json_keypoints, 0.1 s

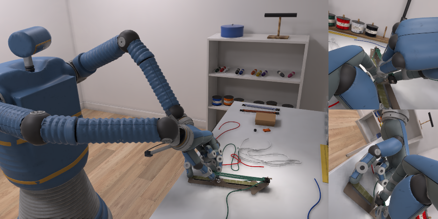R 948 -17 63, 51 12 -85, -12 99 7, 5, tips 27 54 197, 29 97 199, 11 72 102, -19 69 90. L 902 7 28, 22 -70 -68, -97 -23 -7, 51, tips 30 -23 198, 27 -129 200, 11 -72 102, -19 -69 90. Camera 1231 -939 729, -43 82 -39, 89 44 -4
{"right": {"points": [886.2, -31.6, 164.6, 949.3, -29.5, 61.8, 946.4, -5.1, 63.4], "thumb": [27.1, 53.9, 197.2], "index": [29.1, 97.2, 198.8], "middle": [11.2, 71.8, 102.0], "ring": [-18.5, 68.6, 90.0]}, "left": {"points": [876.2, 91.8, 108.8, 867.9, -0.9, 25.1, 936.9, 15.6, 30.1], "thumb": [29.6, -23.3, 198.4], "index": [26.8, -128.8, 199.5], "middle": [10.7, -71.9, 101.6], "ring": [-18.6, -68.7, 90.0]}}

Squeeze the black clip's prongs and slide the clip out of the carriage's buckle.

{"right": {"points": [897.6, -29.7, 163.5, 960.9, -25.4, 61.1, 958.6, -5.6, 62.4], "thumb": [28.2, 76.8, 190.1], "index": [32.2, 76.5, 191.7], "middle": [11.2, 71.7, 102.2], "ring": [-18.5, 69.0, 90.4]}, "left": {"points": [874.1, 90.9, 103.4, 872.6, 0.4, 19.8, 926.8, 13.3, 23.5], "thumb": [27.6, -36.9, 196.4], "index": [27.8, -114.9, 198.6], "middle": [10.7, -71.9, 101.5], "ring": [-18.6, -68.6, 90.3]}}
